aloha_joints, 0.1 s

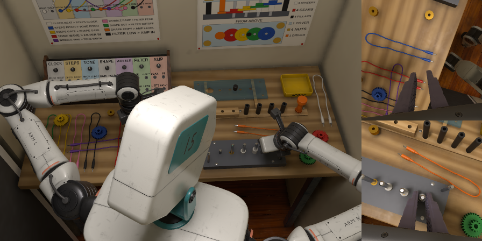R joints 101 54 -111 114 -103 56 -145, 503 -189 50, 35 21 -91, 50 -87 0, 17. L joints 115 56 -102 124 106 -89 22, 359 220 148, 0 0 -100, -70 -71 0, 23. Torso joints 363. Base. Camera -210 -135 1178, 54 20 -82, 30 -95 -3
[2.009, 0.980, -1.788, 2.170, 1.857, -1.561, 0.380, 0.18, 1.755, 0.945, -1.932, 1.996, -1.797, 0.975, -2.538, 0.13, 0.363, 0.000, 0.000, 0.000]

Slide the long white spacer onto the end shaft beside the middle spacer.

[2.009, 0.980, -1.788, 2.170, 1.857, -1.561, 0.380, 0.18, 1.755, 0.945, -1.932, 1.994, -1.794, 0.975, -2.541, 0.22, 0.363, 0.000, 0.000, 0.000]
